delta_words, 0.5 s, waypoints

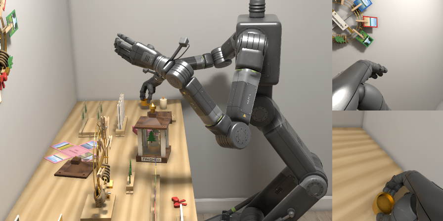R -122 698 2272, -22 97 -13, -51 0 86, 41, tips 15 18 124, 24 74 125, 6 73 125, -10 40 59, -21 39 54. L -114 260 1529, -36 -18 92, 85 36 40, 96, tips 15 12 123, 21 -106 124, 4 -106 125, -13 -107 122, -28 -104 102. Base. Camera 752, -1 32 95, 100 2 0

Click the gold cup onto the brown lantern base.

R up 9 tipaway 0 close 15t501518496i499491498m500492497r499501497l500501498 L right 0
